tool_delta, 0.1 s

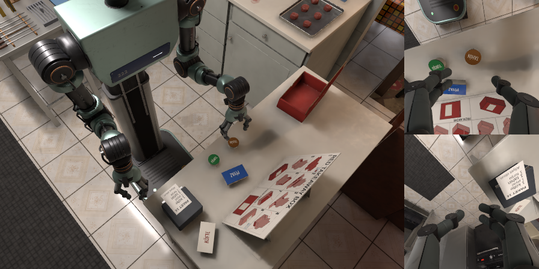R -222 993 318, 8 95 -31, 99 -4 15, 25, tips 0 -22 146, 12 21 147, -12 21 147. L 154 1054 611, 9 98 -19, 91 0 42, 72, tips 0 45 146, 12 -44 147, -12 -44 147. Base. Camera 2024, 1 87 49, 100 -1 0

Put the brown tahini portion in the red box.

R500500500500500500499t500500500i500500500m500500500 L509501532500500500501t500500500i500500500m500500500 B500500500
